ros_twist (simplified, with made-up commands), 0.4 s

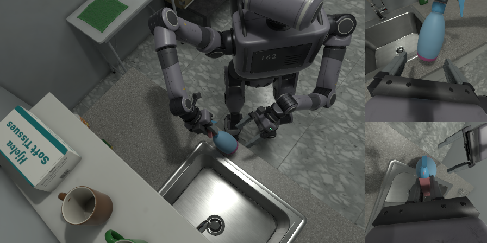R 417 -309 182, 16 45 -88, 0 89 46, 21. L 419 -180 108, 32 -79 -53, -94 -20 -26, 94. Camera 793 -302 1126, -42 -11 -90, 6 99 -15

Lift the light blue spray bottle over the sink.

right_twist: {linear: {x: 0.000, y: 0.000, z: 0.000}, angular: {x: 0.00, y: 0.00, z: 0.00}}
right_gripper: {position: 0.000}
left_twist: {linear: {x: 0.004, y: -0.020, z: -0.013}, angular: {x: -0.03, y: 0.00, z: 0.00}}
left_gripper: {position: 0.094}
